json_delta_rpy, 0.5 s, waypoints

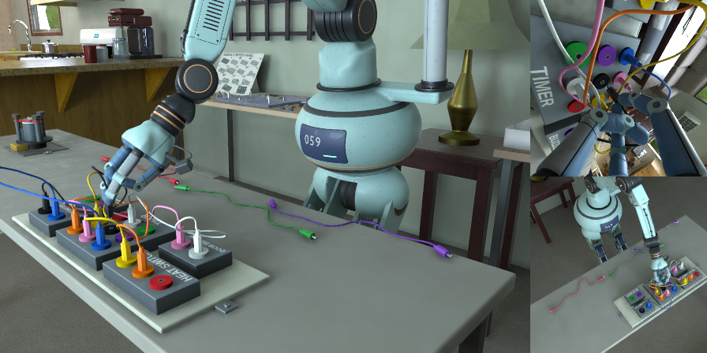R 627 -4 805, 64 -17 -75, 71 -24 66, 15, tips 0 28 103, 9 3 144, -9 3 144. Base. Camera 977 730 1068, -67 -68 -28, -71 70 -1

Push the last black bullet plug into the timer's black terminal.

{"arm": {"position": {"x": 0.0, "y": 0.0, "z": -4.0}, "rotation": {"roll": 0.2, "pitch": 0.0, "yaw": 0.3}, "grip": 0.07, "thumb": {"thumb_x": 0.0, "thumb_y": -0.2, "thumb_z": -0.8}, "index": {"index_x": -14.6, "index_y": -1.2, "index_z": -7.9}, "middle": {"middle_x": 14.5, "middle_y": -1.8, "middle_z": -7.8}}, "base": {"forward": -0.5, "left": -0.1, "turn_left": 0.0}}
